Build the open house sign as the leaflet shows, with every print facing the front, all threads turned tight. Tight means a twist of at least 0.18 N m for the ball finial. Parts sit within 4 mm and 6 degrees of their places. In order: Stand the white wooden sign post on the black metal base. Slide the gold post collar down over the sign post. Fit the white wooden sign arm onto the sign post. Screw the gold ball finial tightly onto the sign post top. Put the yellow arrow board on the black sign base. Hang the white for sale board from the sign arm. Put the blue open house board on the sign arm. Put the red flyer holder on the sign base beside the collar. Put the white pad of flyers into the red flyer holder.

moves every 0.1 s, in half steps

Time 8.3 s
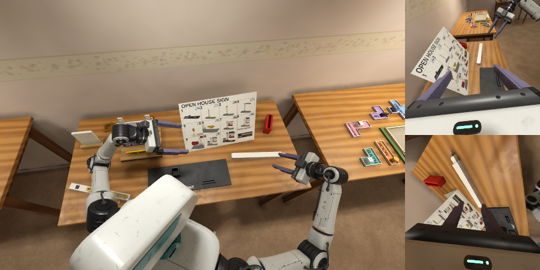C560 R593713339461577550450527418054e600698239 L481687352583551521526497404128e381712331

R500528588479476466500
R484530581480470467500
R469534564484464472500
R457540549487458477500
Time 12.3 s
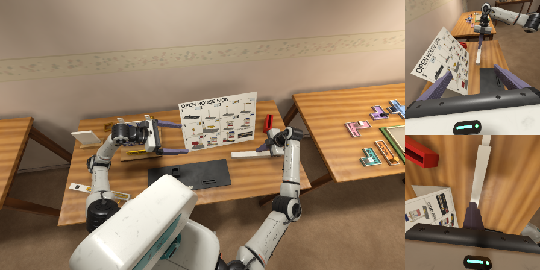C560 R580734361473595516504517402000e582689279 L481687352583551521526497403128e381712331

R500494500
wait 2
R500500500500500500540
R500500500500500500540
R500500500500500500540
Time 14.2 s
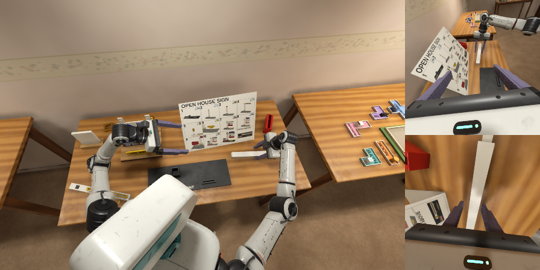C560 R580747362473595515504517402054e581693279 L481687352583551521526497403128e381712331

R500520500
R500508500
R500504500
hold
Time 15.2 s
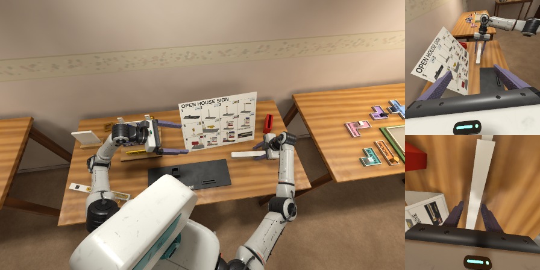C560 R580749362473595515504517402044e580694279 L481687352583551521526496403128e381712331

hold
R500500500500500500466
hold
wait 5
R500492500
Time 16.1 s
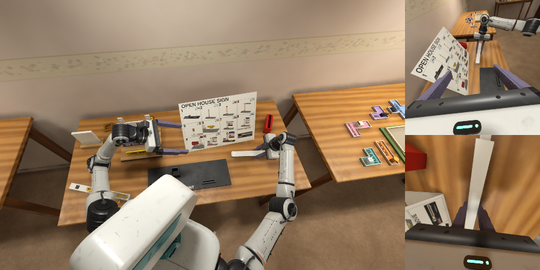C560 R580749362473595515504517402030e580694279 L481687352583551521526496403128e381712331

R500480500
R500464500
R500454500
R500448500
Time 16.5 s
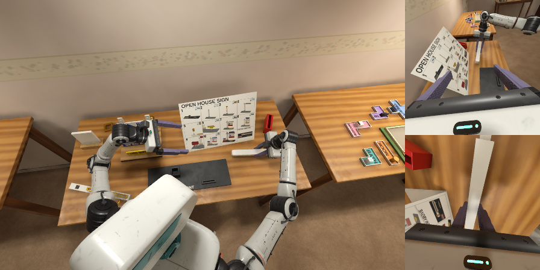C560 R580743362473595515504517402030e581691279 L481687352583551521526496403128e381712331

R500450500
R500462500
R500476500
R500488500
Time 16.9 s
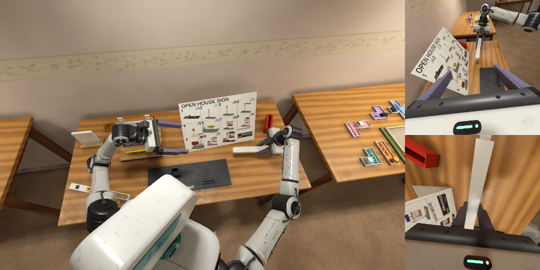C560 R580734362473595515504517402030e581687280 L481687352583551521526496403128e381712331

hold
hold
hold
R492496493499506498500 L487500510500498503500
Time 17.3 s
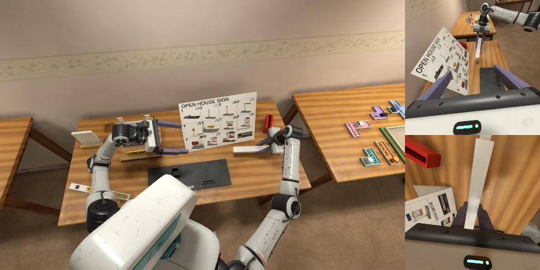C560 R580734362474595515504517402030e581687280 L481687353583551521526496404128e381712331

R482492486498516497500 L474500522498496507500
R469490476494526495500 L460498536497494512500
R460486468488534494500 L447498549497490515500
R448482459485544494500 L434500559495488516500
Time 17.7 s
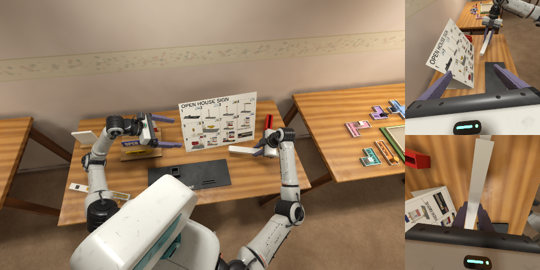C560 R573732356482597515482512402030e585690275 L471687362577560524532497405128e377708331

R439478454482552493500e510498487 L428500563495486519500
R429476451481556495500e511474491 L436500557495488519500
R428474449480558497500e510454497 L447502546494490515500
R425474449479558499500e502450506 L463502534497492510500
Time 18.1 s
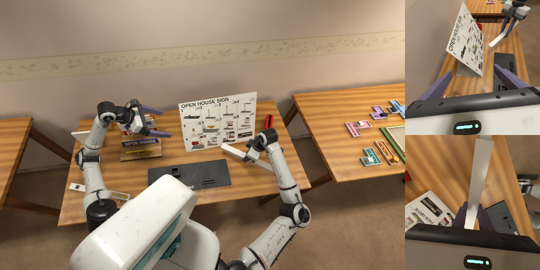C560 R558727345491599508443501418030e587686273 L458687373567569526540497408128e374700332

R425474452478558502500e499440508 L476500521498494507500
R423474456478556502500e491436512 L487500510e498494501
R421472457480558503500e488438514 L497500502501500502500e501500502
R418470462481558505500e484456515
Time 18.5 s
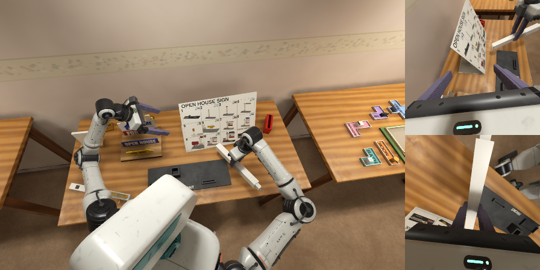C560 R541721335492600497414491450029e586673276 L456687375565571527541497409128e373699333

R419470467482558506500
R418470472482556506500
R417468478484556505500
R415468485484558505500
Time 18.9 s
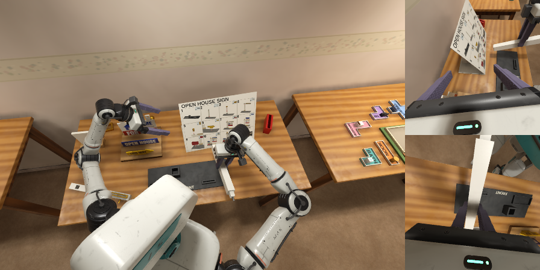C560 R523715330485598489402484492029e581669281 L456687375565571527541498409128e374699333

R414468493486558505500
R416468499484556505500
R417468501479554506500
R418468502476550508500
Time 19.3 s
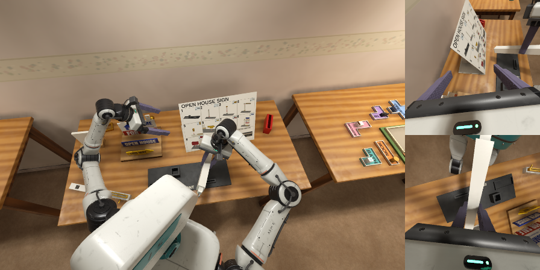C560 R505708329476596484408483535029e572665287 L456687375565571527541498409128e374699333

R423468502471548512500
R427470501467544516500
R432470500466540518500
R436472499464536523500
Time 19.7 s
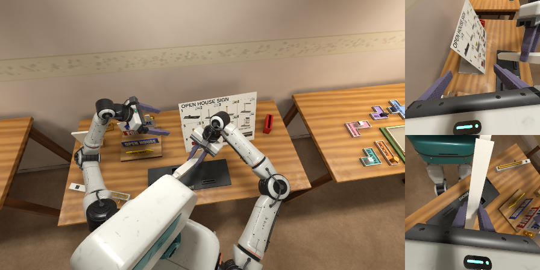C560 R489702329458586472426486566029e564664292 L456687375565571527541498409128e374699333

R440472498462532527500
R446472499462530532500
R450472501463528537500
R453474501465526540500
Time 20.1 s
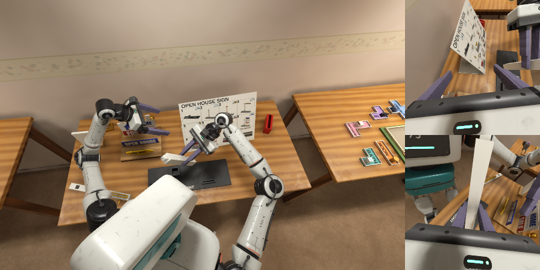C560 R477696329432563462446492584029e563672294 L456687375565571527541498409128e374699333

R454476503468526540500
R460480503473524536500
R467486503477522533500
R474496505482518526500
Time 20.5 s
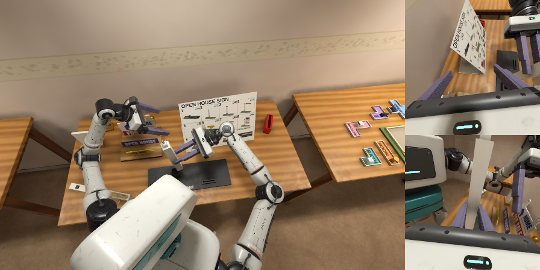C560 R468692329413535466463498593029e567685292 L456687375565571527541498409128e374699333

R481506505487514520500
R490522503493508513500
R496536501
R497536500
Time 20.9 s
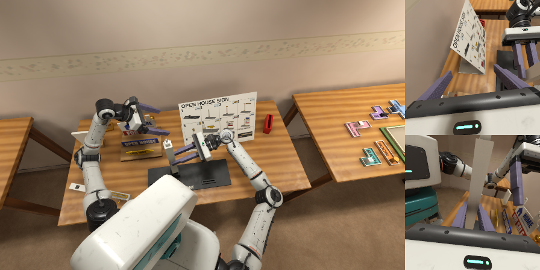C560 R466698330408526469468500595029e568694289 L456687375565571527541498409128e374699333

R499528498
R500516500500500500500
hold
hold
hold
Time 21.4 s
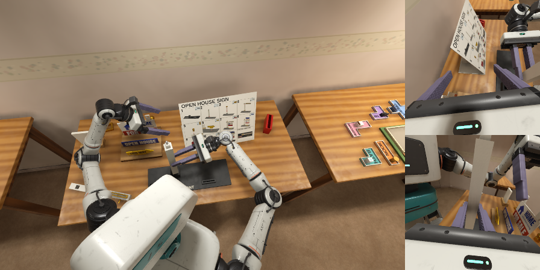C560 R466701330409526469468500595029e568696289 L456687375565571527541498409128e374699333

hold
R500500500
R500506500500502500500
R500510500
R501512502
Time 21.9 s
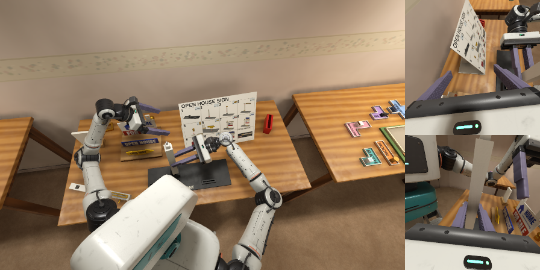C560 R466702330408526470469500595029e569696288 L456687375565571527541498409128e374699333

R501510502
R500510500
R499516498
R500520500499500498500
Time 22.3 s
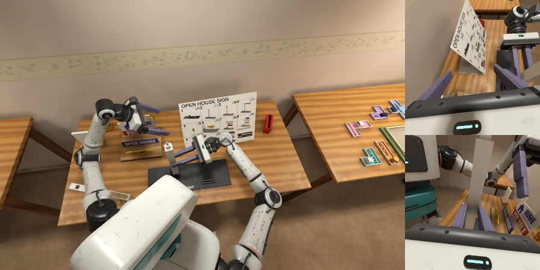C560 R466703330408525470469499595030e569697288 L456687375565571527541498409128e374699333

R500500500
hold
hold
hold
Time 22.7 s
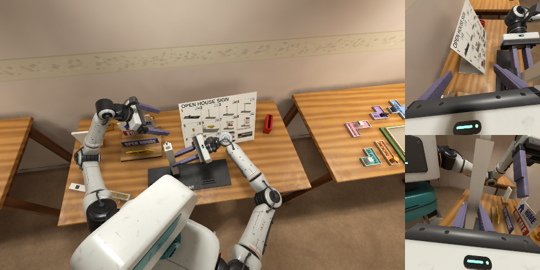C560 R466703330408526470469500595029e569697288 L456687375565571527541498409128e374699333

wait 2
R500498500
R500496500
R500494500
R500494500500502500500
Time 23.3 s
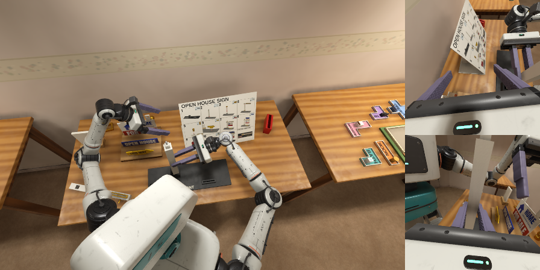C560 R466702330408526470469500595029e569696288 L456687375565571527541498409128e374699333

R498494501500510500500
R499494506500520500500
R499496506500522500500
R499498506500520500500
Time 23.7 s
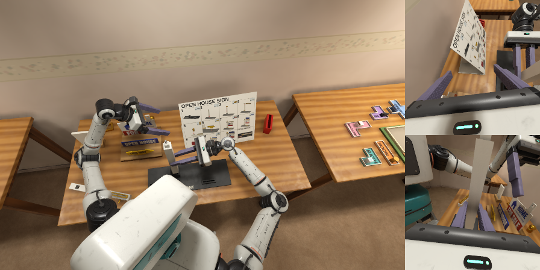C560 R466701331405527484484500599029e575696283 L456687375565571527541497409128e374699333

hold
hold
hold
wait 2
R498500501
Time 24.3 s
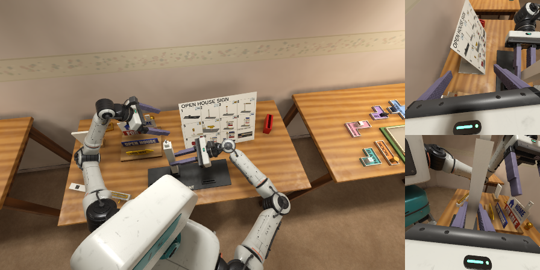C560 R466701332405527485485500599029e576696283 L456687375565571527541498409128e374699333

R498504501501502502500
R497510500
R500512500
R500510500
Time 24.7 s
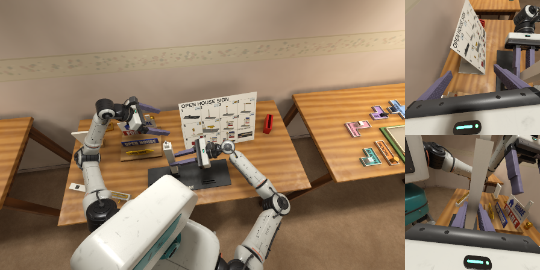C560 R466703332404526486486500599029e576698282 L456687375565571527541498409128e374699333

R500510500
R500510500
R501512502
R501512502
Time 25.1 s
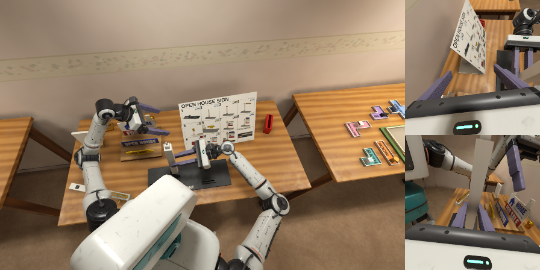C560 R465705332404526486486500599029e576699282 L456687375565571527541498409128e374699333

R501512502
R500512500
R500510500
R500510500
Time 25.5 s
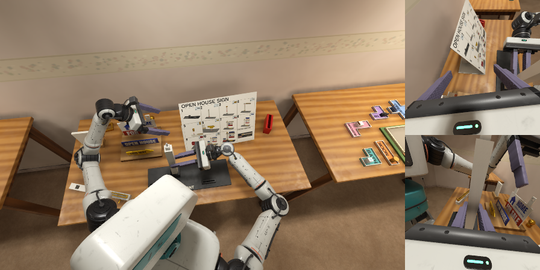C560 R465708332404526486486500599029e575700282 L456687375565571527541498409128e374699333

R501510502
R501510502
R501512502
R500512500
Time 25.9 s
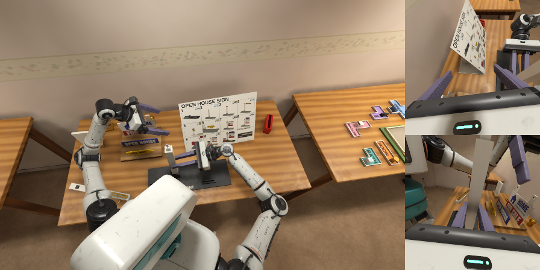C560 R465711332404526486486500599029e575702281 L456687375565571527541498409128e374699333

R500512500
R501512502
R501512502
R501510502
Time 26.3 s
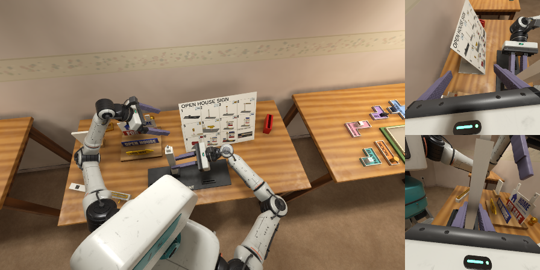C560 R465713332404526486486500599029e575703281 L456687375565571527541498409128e374699333

R500510500
R500510500
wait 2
R500500500500500500500
hold
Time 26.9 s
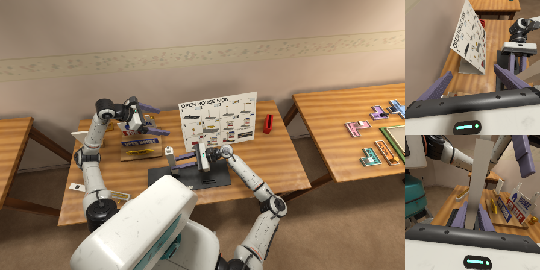C560 R465714332404526486486500599029e575703281 L456687375565571527541498409128e374699333

hold
hold
R500500500500500500517
hold
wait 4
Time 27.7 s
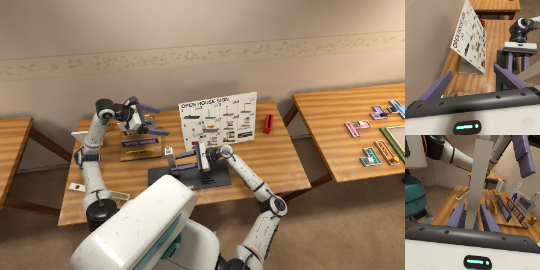C560 R465714332404526486486500599046e575703281 L456687375565571527541498409128e374699333

hold
hold
hold
hold
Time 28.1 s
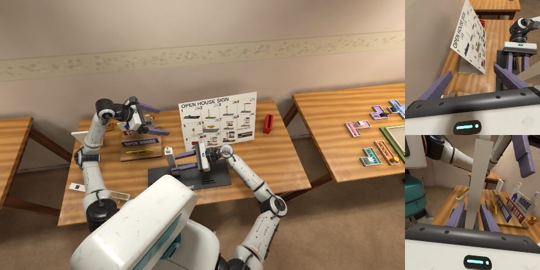C560 R465714332404526486486500599046e575703281 L456687375565571527541498409128e374699333

hold
hold
hold
R517502502 L501500517501492502460
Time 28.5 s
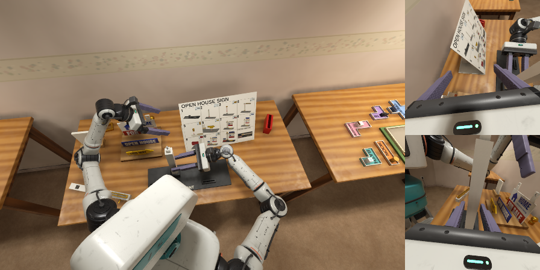C560 R465714332404526486486500599046e575703281 L456687375565571527541498409128e374699333

R536504505 L499502538504484502460
R557504509 L496504561505476504460
R570504509502500499500 L488506580506468505500
R571512501500502497500 L473512596506462511460
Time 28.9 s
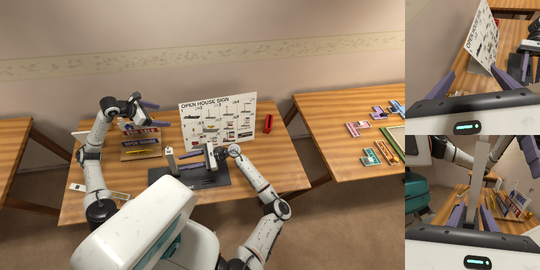C560 R477715333404526487486500599046e579703277 L455688387557572540556502417098e376697335

R564522491502506496500 L454518604501462514479
R559530485501508494500 L429524595495468516500
R555532483501508494500 L410532580491478517500
R543528484501506494500 L393536558485490517500
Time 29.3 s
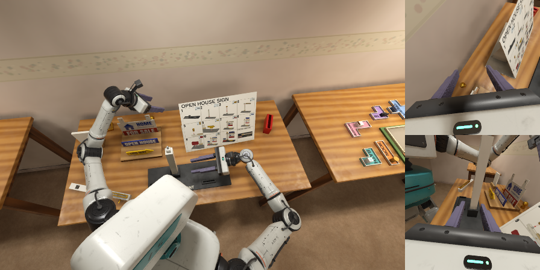C560 R490721331405530492492499600046e587703268 L441693407538579548573507432077e377693337

R527518489499504496500 L384540539481500517500
R512508496 L380540525478504517500
L380544515478504517500
L379546507478504517500
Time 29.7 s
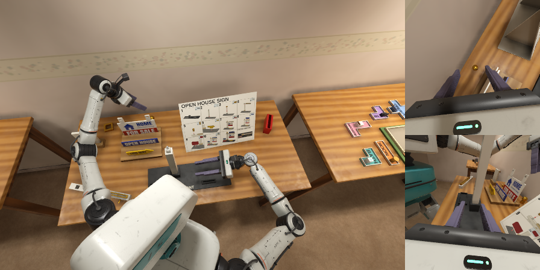C560 R494723329405531494494500600046e589703265 L415702413528590534571504430077e374688336

L378548503479500519500
L381550496479498519500
L381552491479494519500
L384554484479492519500
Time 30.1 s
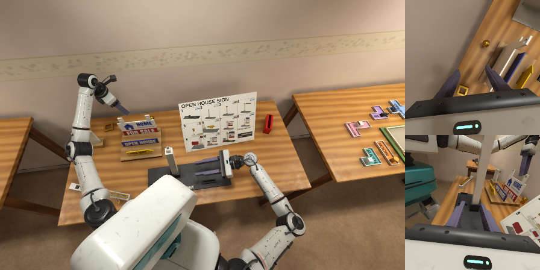C560 R494723329405531494493500600046e589703265 L389713413516597518571501430077e371684335

L387558478481490517500
L392560478482488516500
L402564477482490516500
L425564482486492511500
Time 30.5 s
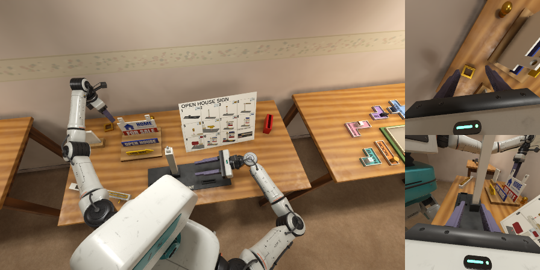C560 R494723329405531494493500600046e589703265 L365727407504600504576500435077e370683334

L449562489491494507500
L472560494
L492558499500500503500
L498546501
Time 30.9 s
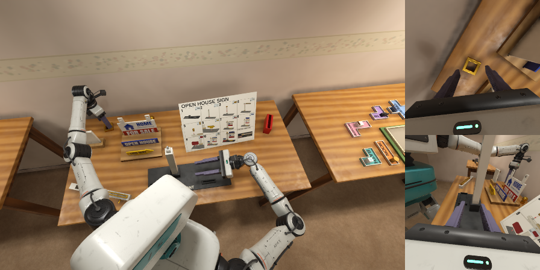C560 R494723329405531494493500600046e589703265 L358740406500600500578500437077e369687333

L501530502
L503514500500500500500
L500504500
hold
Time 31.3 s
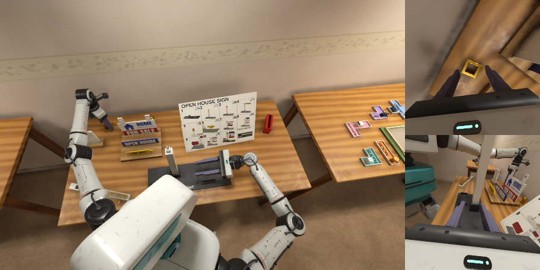C560 R494723329405531494493500600046e589703265 L358744406500600500578500437077e369688332

hold
L495484496503498498500
L488468491509498495500
L481448485514496492500
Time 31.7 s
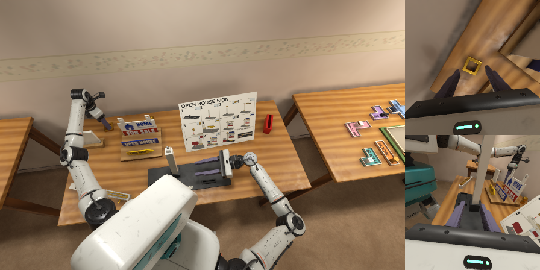C560 R494723329405531494493500600046e589703265 L356739405502600504578501438077e366688330

L476430478519496488500
L468412469522494483500
L462398461525492480500
L459392453525490480500
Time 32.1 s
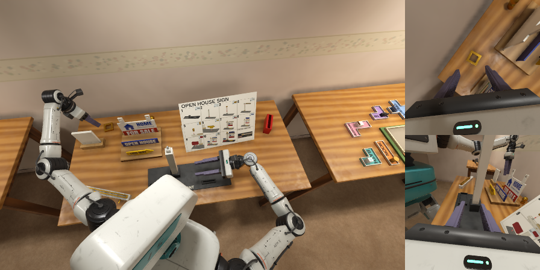C560 R494723329405531494493500600046e589703265 L349719397513597522582502442077e351683315

L458392446524488479500
L459396441524488479500
L458400436524490479500e463428387
L458404436524490482500e477450399
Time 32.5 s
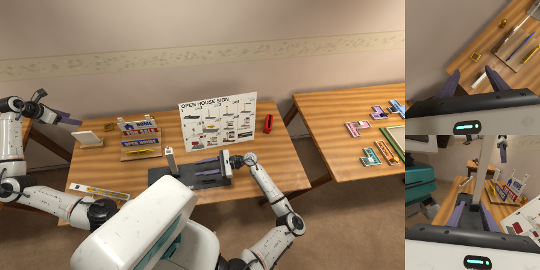C560 R494723329405531494493500600046e589703265 L340697384524588541587500450077e341668292

L459412441525492483500e484476411
L466426450522494486500e490490432
L471442462517496489500
L479460473512498493500
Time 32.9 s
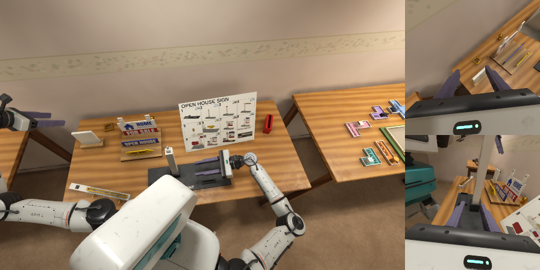C560 R494723329405531494493500600046e589703265 L333682374529578555589500454077e338664276

L487474483508498497500
L494488492504498499500
hold
hold
hold
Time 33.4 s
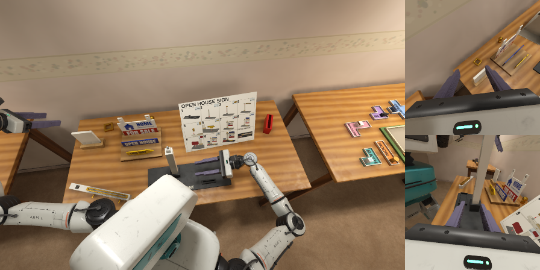C560 R494723329405531494493500600046e589703265 L332679372529576558589500455077e338664273

B499500495
B498500485
R502500499 L500500500 B496500473
L501500502 B494500463
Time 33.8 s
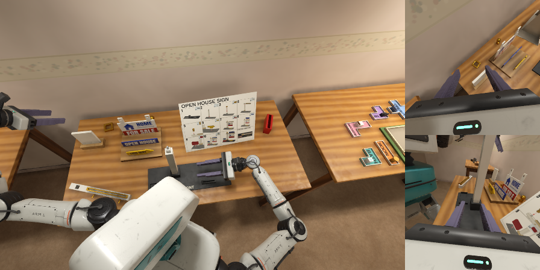C560 R497723327405531498498500600046e589703259 L337680377532576557587500451077e340664277

R502500499 B492500454
B491501446
L503500500 B490501438
R500500500 B489501432
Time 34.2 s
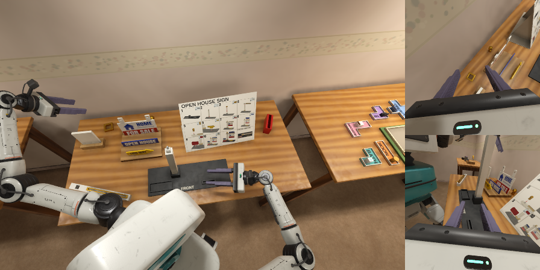C560 R510723317406531513514500599046e590703235 L360680393541576551578500438077e346664294

R502500499 B488500427
B488501424
B488501422
L501500502 B488501421
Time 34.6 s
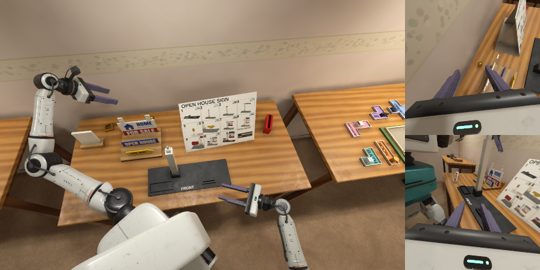C560 R525723300411531534536500593046e584703202 L396680408551576540562500421077e360664315

B488501422
B488501425
B488501429
B489500435
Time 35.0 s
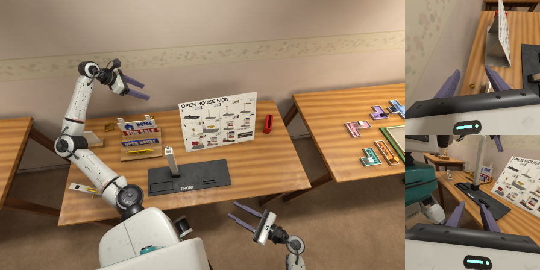C560 R536723281422531554556500583046e570703171 L435680415559576527542500409077e378664333

L497500500 B491500441
B492500449
L498500501 B493501458
R498500501 B495501468
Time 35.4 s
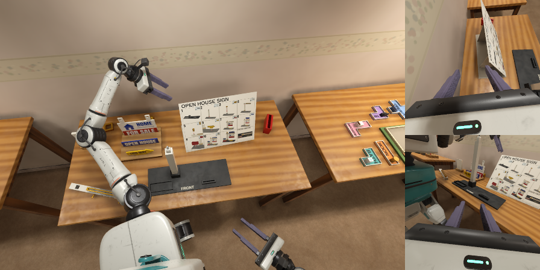C560 R540723264432531566570500572046e555703150 L464679414563576517526500403077e395664343

L498500501 B497500479
R500500503500500500500 L498500501 B498500489
L496500501 B496500497
B489500500
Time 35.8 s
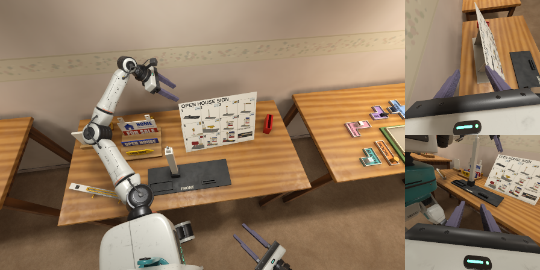C560 R540723262434531568572500570046e551703148 L468680414563576515523500403077e395664343

B477500501
B465500500
B455500500
L499498498 B447500500
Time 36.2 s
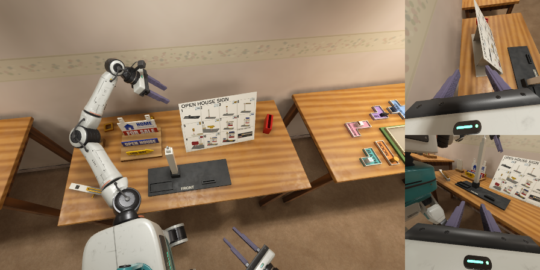C560 R527723258434531568572500570046e540703144 L455680409563576515523500403077e383664340

B441500500
B437500500
B435500500
B435500500
